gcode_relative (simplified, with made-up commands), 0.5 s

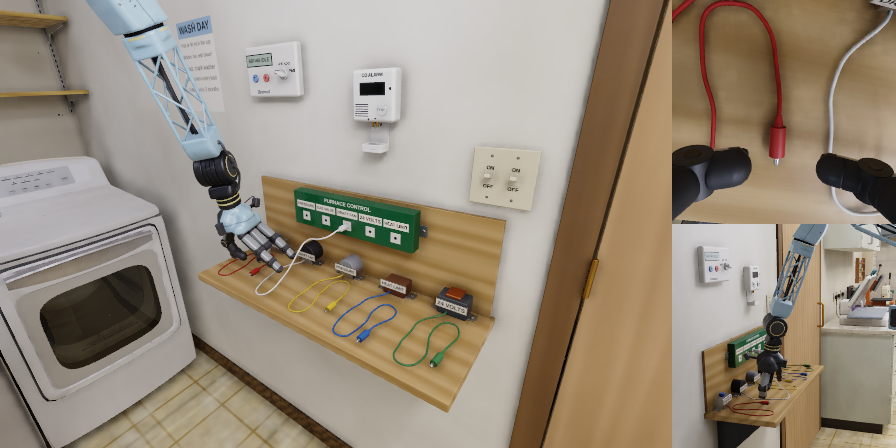R 516 527 49, 19 7 -98, 78 -62 10, 43, tips 0 -34 158, 30 124 157, 0 32 160, -30 124 157. Camera 642 -366 504, 12 92 -38, 99 -15 -4

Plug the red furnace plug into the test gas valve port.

G91 G1 X7.3 Y8.4 Z-16.8 A0.0 B0.0 C0.0 S29.7
M100 (thumb) 0.0 8.2 -0.5
M100 (middle) 0.0 -7.9 0.2
